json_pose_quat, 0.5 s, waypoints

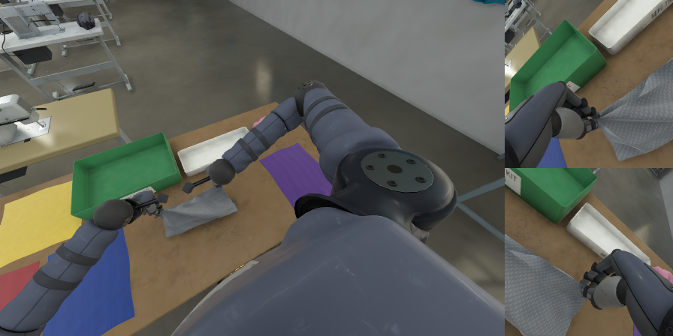R 441 -144 105, -8 2 -100, 98 -18 -8, 0, tips 16 45 122, 22 55 126, 5 53 125, -13 48 121, -27 50 110. L 491 82 101, -11 3 -99, -95 29 11, 0, tips 16 -40 125, 25 -51 126, 4 -47 126, -13 -47 122, -27 -49 109. Base. Head -40 56. Camera 105 -46 699, 43 -36 -83, -64 -77 0
{"right": {"position": [0.441, -0.144, 0.105], "rotation": [0.032, -0.766, -0.641, 0.026], "gripper": 0.000, "thumb": [0.016, 0.045, 0.122], "index": [0.022, 0.055, 0.126], "middle": [0.005, 0.053, 0.125], "ring": [-0.013, 0.048, 0.121], "little": [-0.027, 0.050, 0.110]}, "left": {"position": [0.491, 0.082, 0.101], "rotation": [0.034, 0.593, -0.803, -0.043], "gripper": 0.000, "thumb": [0.016, -0.040, 0.125], "index": [0.025, -0.051, 0.126], "middle": [0.004, -0.047, 0.126], "ring": [-0.013, -0.047, 0.122], "little": [-0.027, -0.049, 0.109]}, "base": [0.000, 0.000, 0.000], "head": [-0.695, 0.976]}

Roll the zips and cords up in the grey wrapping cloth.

{"right": {"position": [0.450, -0.119, 0.119], "rotation": [0.026, -0.767, -0.641, 0.022], "thumb": [0.017, 0.058, 0.116], "index": [0.020, 0.044, 0.122], "middle": [0.005, 0.050, 0.123]}, "left": {"position": [0.495, 0.107, 0.104], "rotation": [0.023, 0.602, -0.798, -0.027], "gripper": 0.001, "thumb": [0.017, -0.063, 0.116], "index": [0.020, -0.038, 0.121], "middle": [0.005, -0.041, 0.122], "ring": [-0.013, -0.048, 0.122], "little": [-0.028, -0.049, 0.109]}}
